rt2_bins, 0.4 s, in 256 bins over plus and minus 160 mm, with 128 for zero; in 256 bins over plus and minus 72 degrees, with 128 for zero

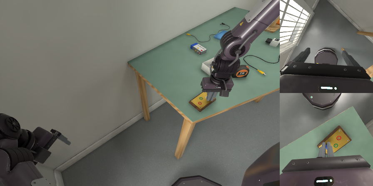R 178 -464 35, 0 -1 -100, 94 34 0, 4. L 612 46 146, 0 0 -100, 0 -100 0, 110. Base. Camera 255 11 595, 35 -54 -77, -90 -42 -12

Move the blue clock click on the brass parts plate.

0 128 128 126 128 128 128 255 128 128 128 128 128 128 0 128 128 128
